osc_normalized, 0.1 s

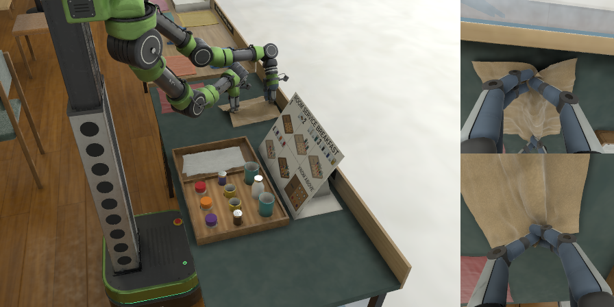R 477 243 46, 0 -1 -100, 6 -100 1, 0, tips 0 -5 141, 12 -4 145, -12 8 143. L 669 263 47, 0 0 -100, 5 -100 0, 0, tips 0 -5 142, 12 -15 146, -12 -17 144. Base. Camera 105 -1379 1135, 17 76 -63, 98 -22 -1

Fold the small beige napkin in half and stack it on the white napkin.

[0.000, 0.000, 0.041, 0.000, 0.000, 0.000, 1.00, 0.000, 0.000, 0.000, 0.000, 0.000, 0.000, 0.000, 0.000, 0.000, 0.000, 0.000, 0.040, 0.000, 0.000, 0.000, 1.00, 0.000, 0.000, 0.000, 0.000, 0.000, 0.000, 0.000, 0.000, 0.000, 0.000, 0.000, 0.000]
